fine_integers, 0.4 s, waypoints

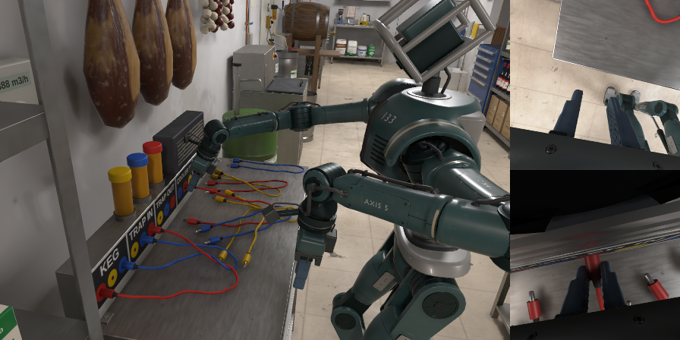R 670 -80 64, 40 2 -92, 1 -100 -1, 16. L 287 379 142, 13 0 -99, 1 -100 0, 32. Base. Camera 273 1002 647, 16 -90 -42, -98 -19 3
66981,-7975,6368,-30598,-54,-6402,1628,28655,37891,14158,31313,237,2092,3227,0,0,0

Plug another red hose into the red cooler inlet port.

66767,-7893,6467,-30559,6,-6583,3228,28662,37876,14172,31312,235,2104,3227,1,1,1
